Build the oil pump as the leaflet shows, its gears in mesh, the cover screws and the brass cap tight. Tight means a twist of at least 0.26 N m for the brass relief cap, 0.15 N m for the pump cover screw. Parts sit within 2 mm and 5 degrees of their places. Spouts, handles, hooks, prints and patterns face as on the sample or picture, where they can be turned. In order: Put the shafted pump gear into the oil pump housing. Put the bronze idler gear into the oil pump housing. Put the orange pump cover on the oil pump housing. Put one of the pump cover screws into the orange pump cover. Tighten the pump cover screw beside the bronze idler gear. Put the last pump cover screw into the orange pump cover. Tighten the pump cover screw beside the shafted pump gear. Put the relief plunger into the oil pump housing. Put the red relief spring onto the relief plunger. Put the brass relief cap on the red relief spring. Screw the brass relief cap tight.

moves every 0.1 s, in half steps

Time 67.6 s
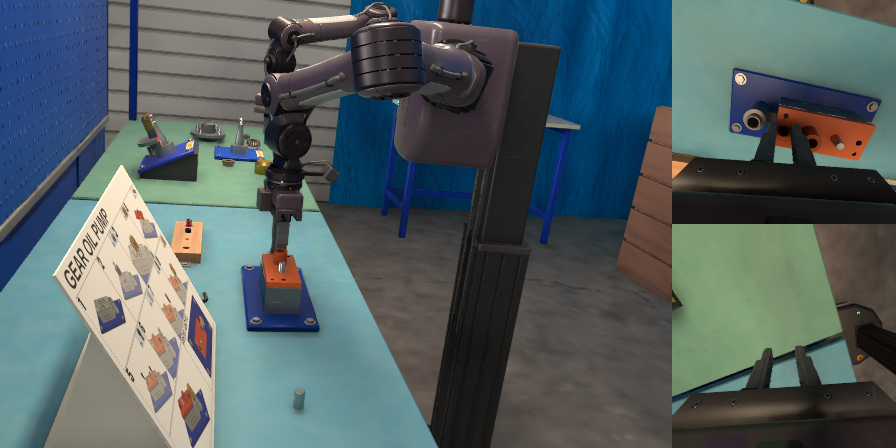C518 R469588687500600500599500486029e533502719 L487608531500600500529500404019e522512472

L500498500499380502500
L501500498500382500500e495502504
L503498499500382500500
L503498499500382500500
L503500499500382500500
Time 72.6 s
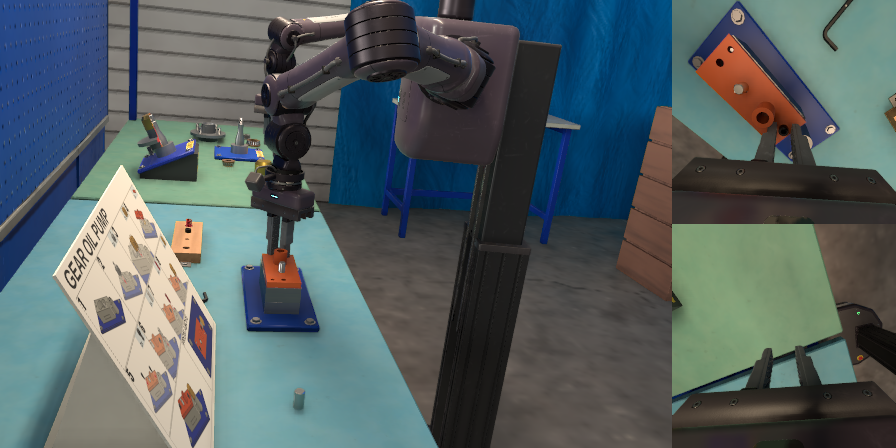C518 R469588687500600500599500486029e533501719 L487608532500600500419500558018e519506474

L503498499500450500500
L503498499500406500500
L501500498500384500500e502508497
L501500498500380500500
L503498499500382500500
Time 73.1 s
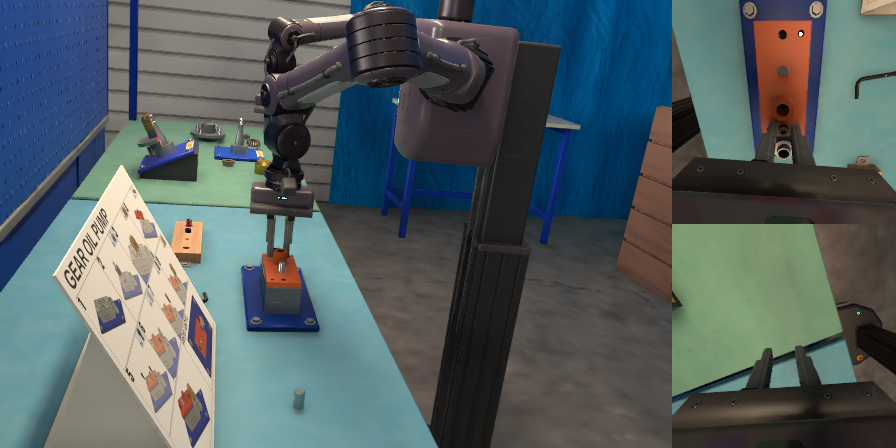C518 R469588687500600500599500486029e533501719 L487608532500600500402500481018e520509474

L503498499499382502500e498504499
L503500499499382502500
L503500499500382500500
L501500498500380500500e497506501
L501500498500382500500
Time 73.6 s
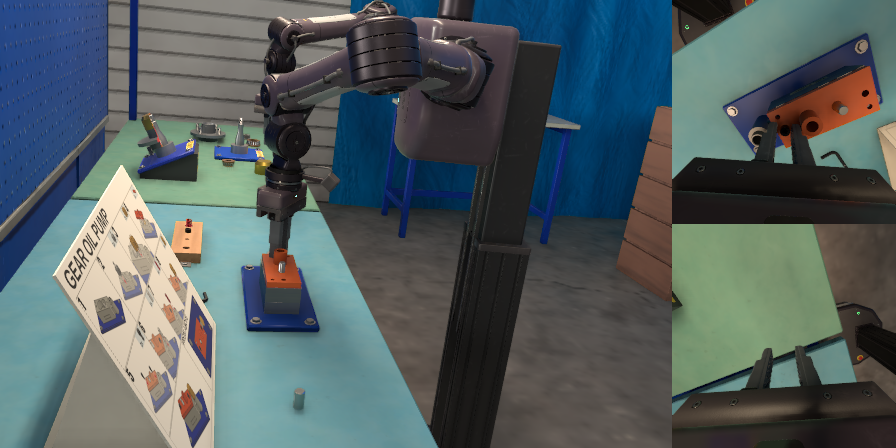C518 R469588687500600500599500486029e533501719 L487608532500600500475500403018e521511473

L501498498500382500500
L503500499500382500500
L503498499500382500500e500506500
L503498499500382500500
L502498501499382502500e496504502
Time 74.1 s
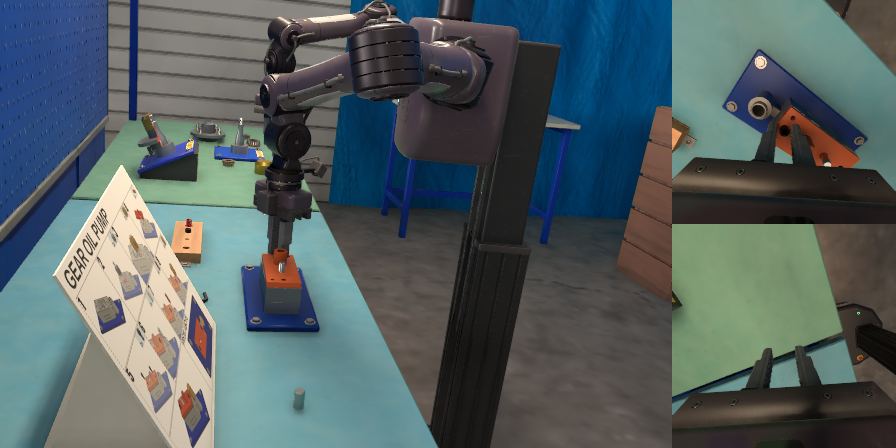C518 R469588687500600500599500486029e533501719 L487608532500600500576500435018e521513472

L503500499500380500500
L503500499500382500500e497502501
L501500498500382500500
L500500500500380500500
L503500499500380500500
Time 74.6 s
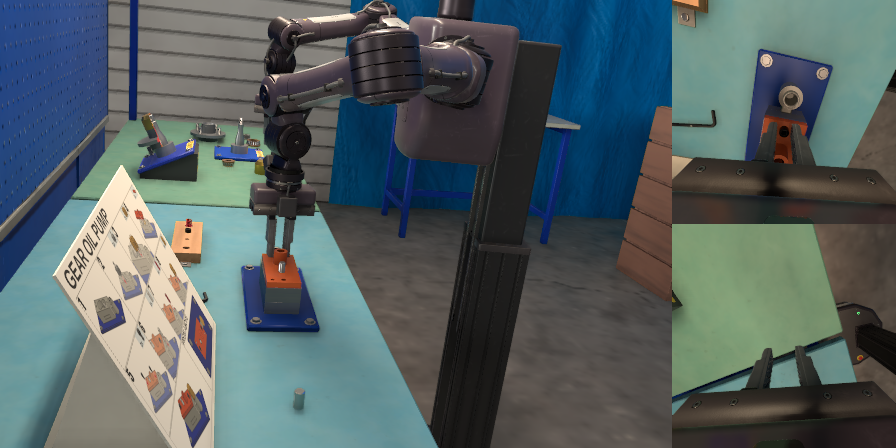C518 R469588687500600500599500486029e533501719 L487608532500600500591500540018e522515472

L503498499500382500500e500504500
Re495498497 L503498499500382500500
L501498498500382500500
L500498500500390500482
L503502499500430500500
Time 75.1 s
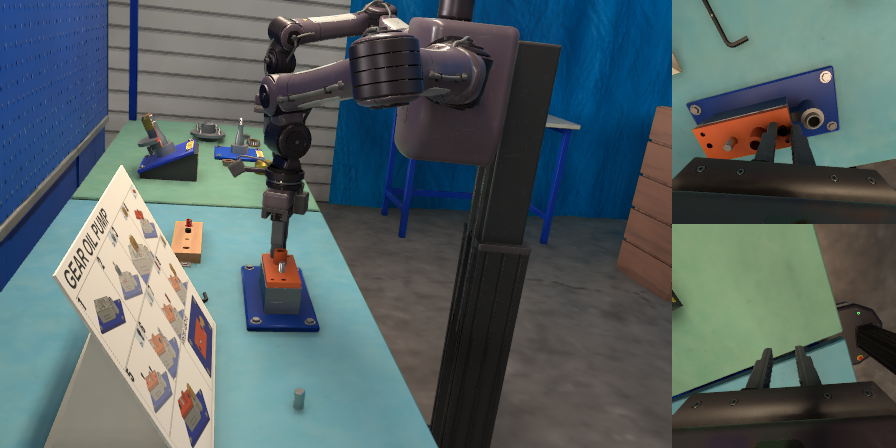C518 R469588687500600500599500486029e533501719 L487608532500600500506500600018e522516472

hold
hold
hold
hold
L503500502502550501500
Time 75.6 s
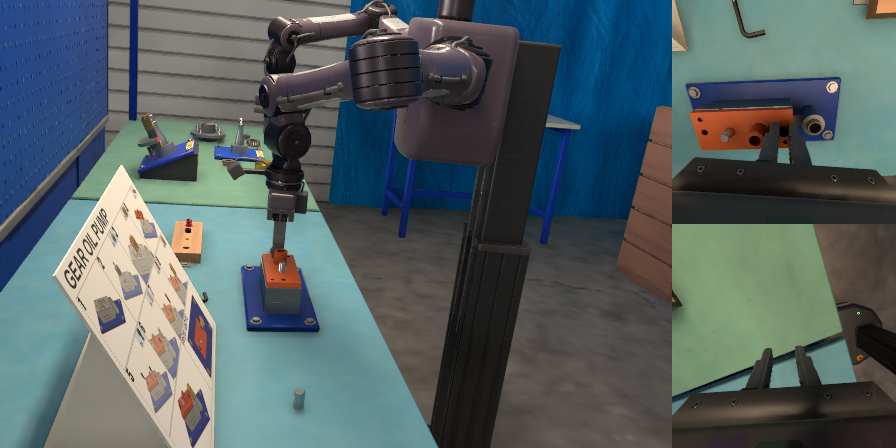C518 R469588687500600500599500486029e533501719 L487608531500600500500500600012e522516472

L503500502500598500500
L503500502500616500500e497494501
L503500502501618498500
L504500500501620498500e497490501
L503500499500618500500
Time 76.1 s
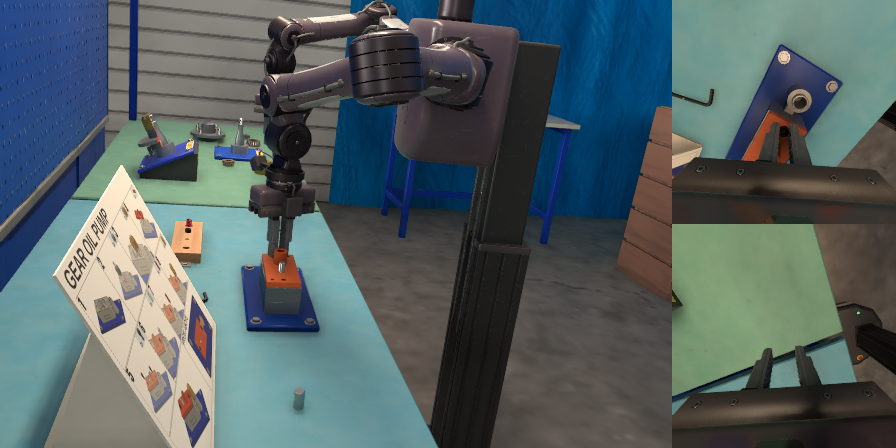C518 R469588687500600500599500486029e533501719 L487608532500600500589500547012e522515472

L503500499500618500500
L503500499500616500500e496492502
L503500499500616500500
L500500500500616500500
L500500500500616500500e491490506
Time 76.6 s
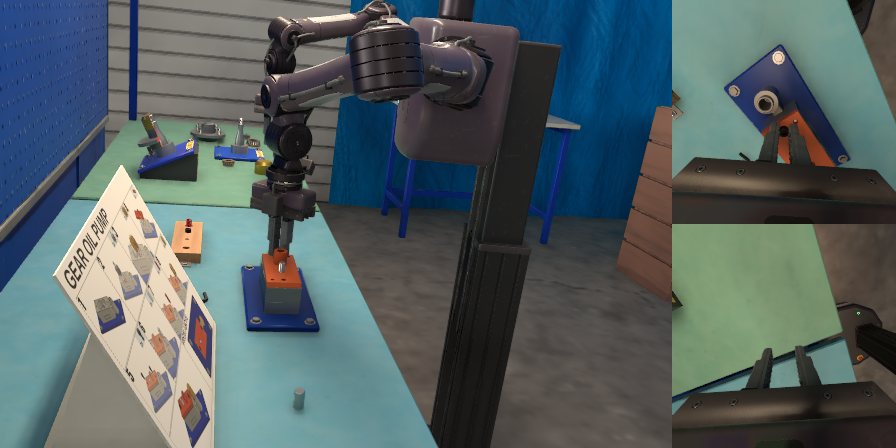C518 R469588687500600500599500486029e533501719 L487608532500600500582500442012e521513472

L500500500500618500500
L500500500500618500500
L500500500500618500500
L500500500500616500500e494490506
L499500502500616500500
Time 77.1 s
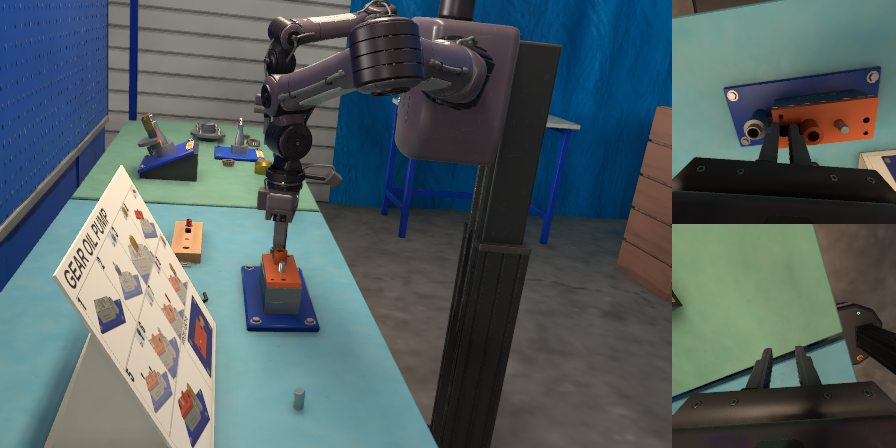C518 R469588687500600500599500486029e533500719 L487608531500600500485500401012e521511473

L499500502500618500500
L499500502500618500500
L501500503500618500500e491488506
L502500501502618501500
L503500499502618501500
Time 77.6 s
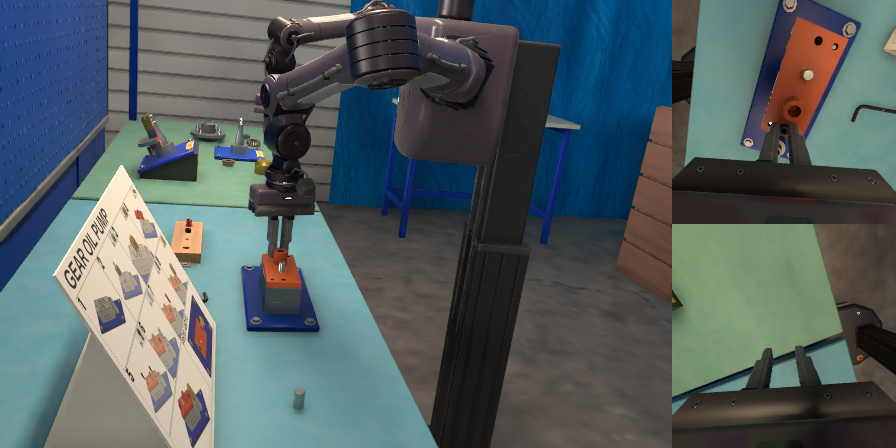C518 R469588687500600500599500486029e533500719 L487608532500600500405500468012e520509473

L503500499500618500500e491490506
L501500498500620500500
L501500498500612500500
L501500498500570500500
L500500500500526500500
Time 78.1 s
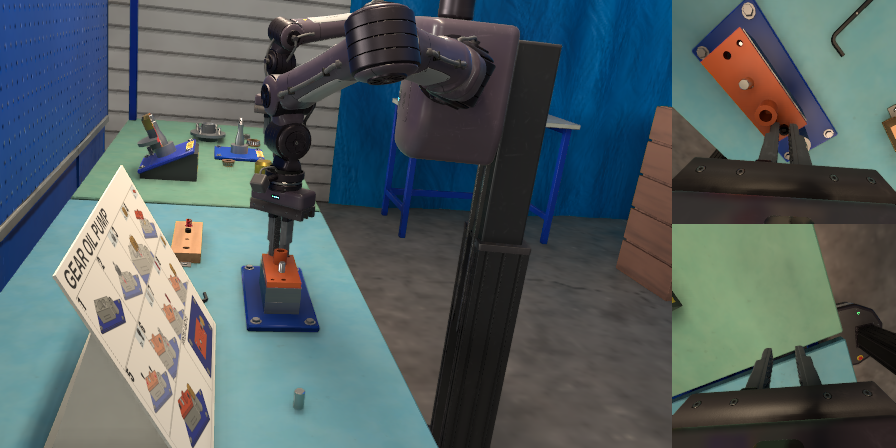C518 R469588687500600500599500486029e533500719 L487608532501600500414501551012e520507474

hold
hold
L500500500501528503500
L500500500501550503500e497490505
L500500500500538500500
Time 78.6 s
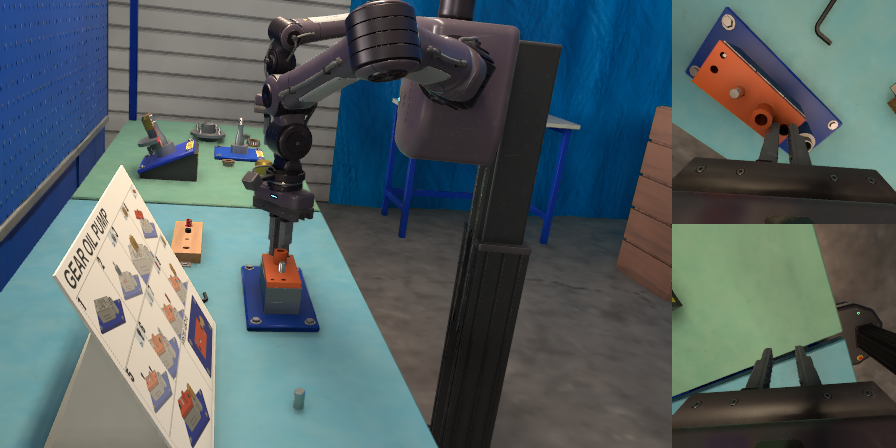C518 R469588687500600500599500486029e533500719 L487608532500600500427500569011e520506474

hold
hold
L500500500502502501510
L500500500502502501507
hold
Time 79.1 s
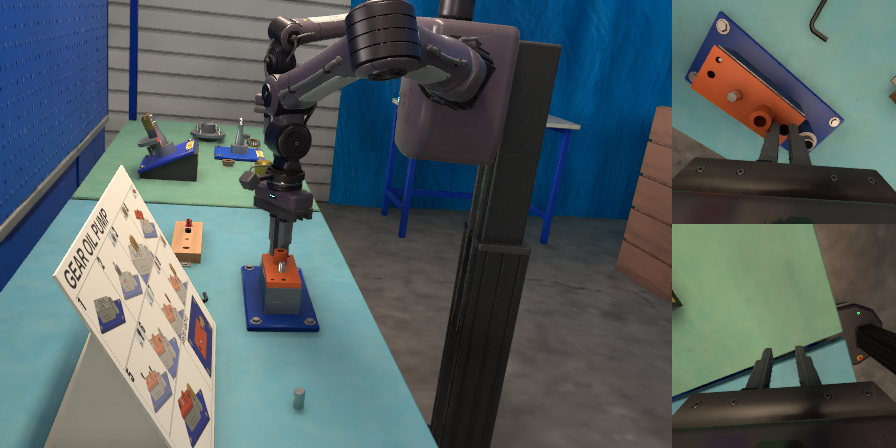C518 R469588687500600500599500486029e533500719 L487608532500600500429500571011e520506474

hold
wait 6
L504500498
hold
hold
hold
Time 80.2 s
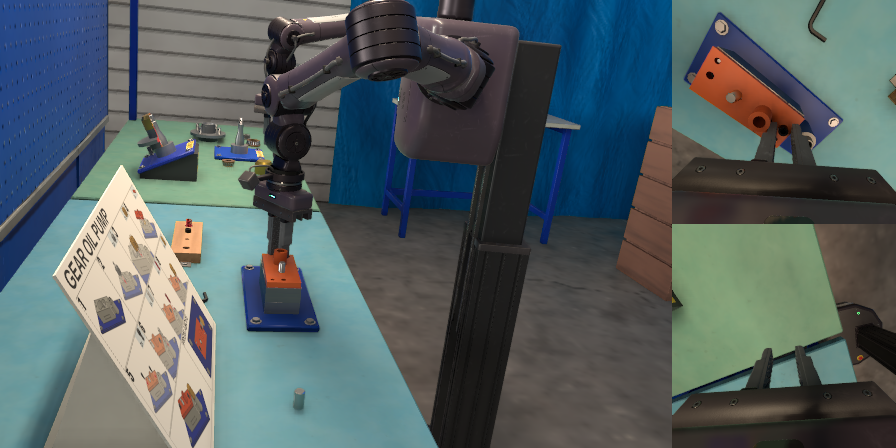C518 R469588687500600500599500486029e533501719 L487608532500600500430500571018e520506474

L503478499
L503458499500498500500
L496454507499490502500
L485464516500478500508
L471476531500456500500
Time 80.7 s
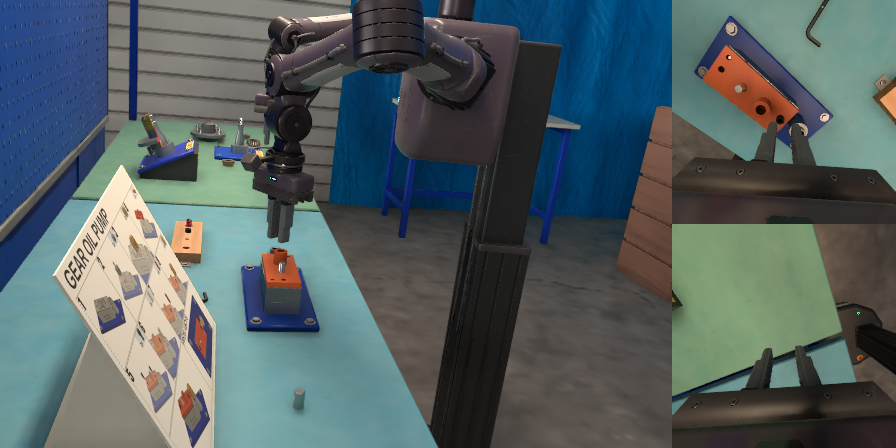C518 R469588687500600500599500486029e533500719 L485600533500600500424500565018e520503474

L457488544500432500500
L453498551500418500500
L453502551500410500500e441498550
L454504549500406500500e446500551
L458506547500404500500e451506550
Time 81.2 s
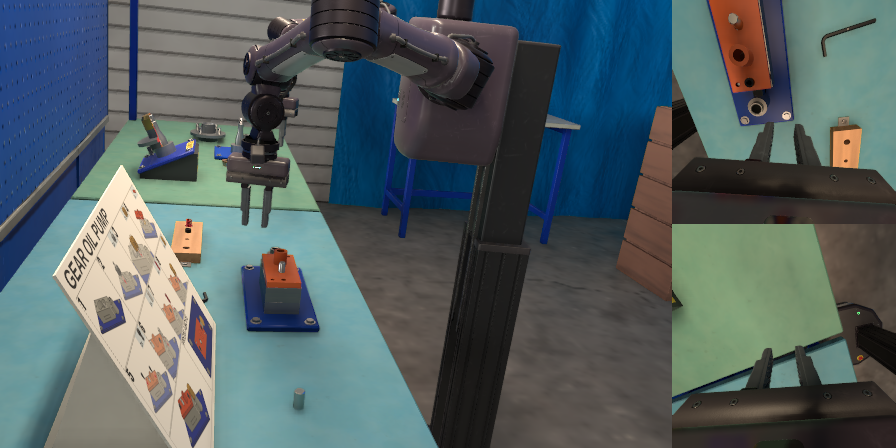C518 R469588687500600500599500486029e533501719 L472599546500600500400500494026e505502487

L460508543502402501500
L460508541501402503500
L460508541500402500500
L461508542500402500500e465504551
L461508542499402502500e468498553
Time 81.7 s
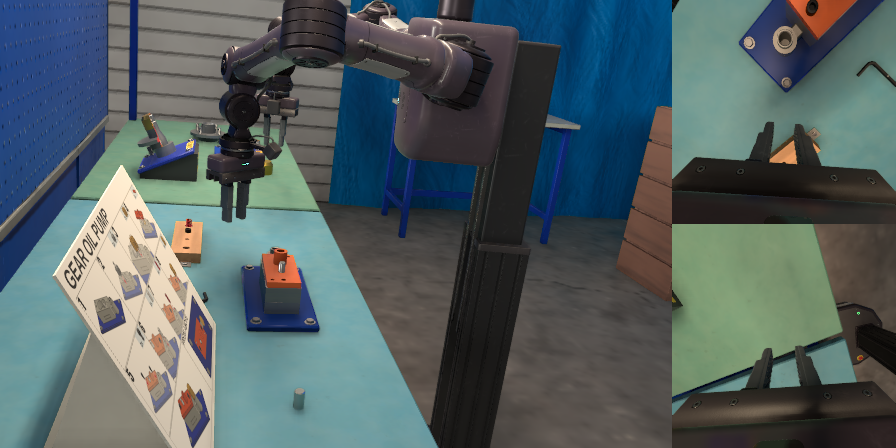C518 R469588687500600500599500486029e533501719 L461601559501600500445500417026e495505499

L461508542501402503500e471512548
L461508542502402501500e473510554
L461508539500402500500e474510555
L460508541500402500500e476516556
L459512545500404500500e477516561
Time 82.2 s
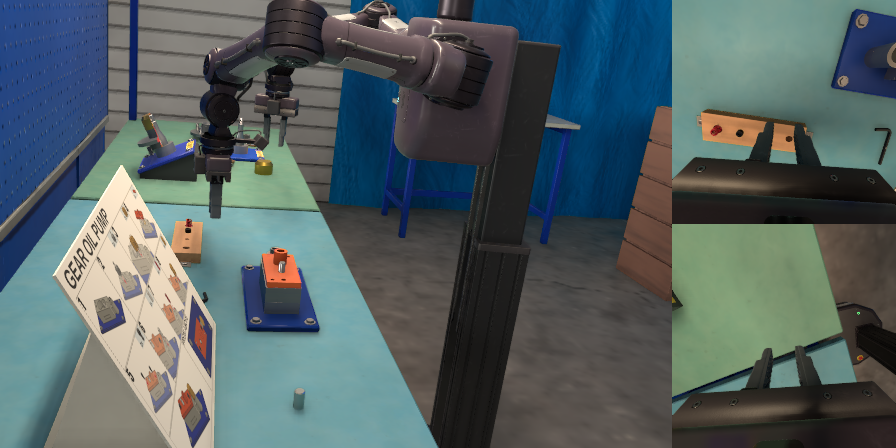C518 R469588687500600500599500486029e533501719 L449604571501600500534500406026e488508513

L455514547499406502500e478522567
L455516547499408502500e481532571
L456520546502416501500e486538574
L459526542502428501500
L472532529499454502500
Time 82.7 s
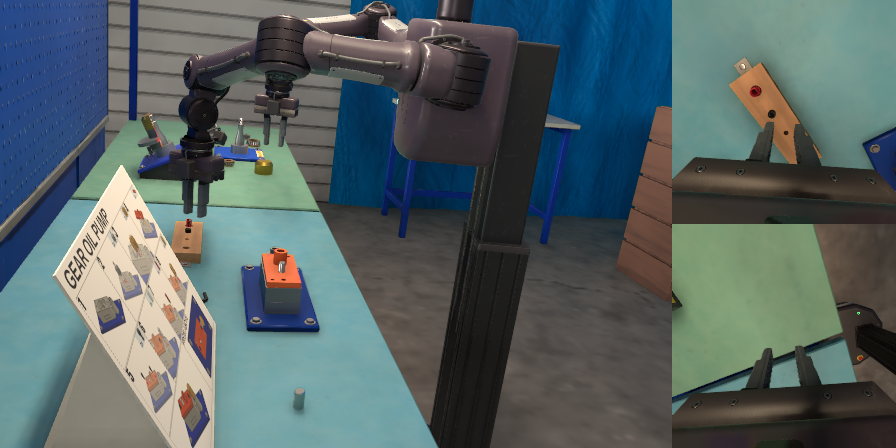C518 R469588687500600500599500486029e533501719 L437610584501600500592500460026e483516531

L485534516499480502500
L495524504
L501512498
hold
hold
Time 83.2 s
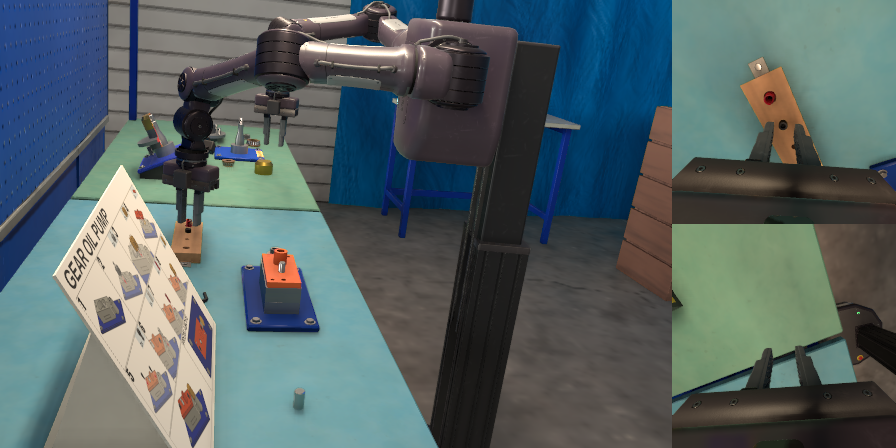C518 R469588687500600500599500486029e533501719 L434615586500600500595500468026e483520536

L503500499
hold
hold
L502508497
L500516496
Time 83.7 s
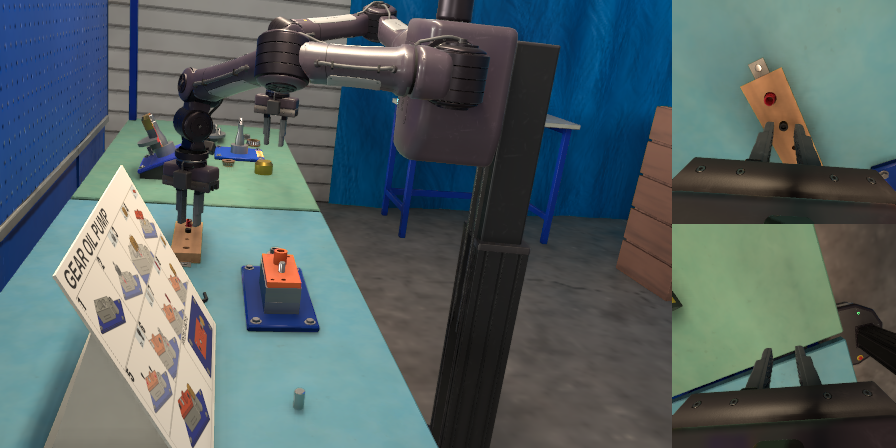C518 R469588687500600500599500486029e533501719 L434616586500600500595500468026e483521537

L502520497
L501516498
hold
L504502498
L504498498502500501474
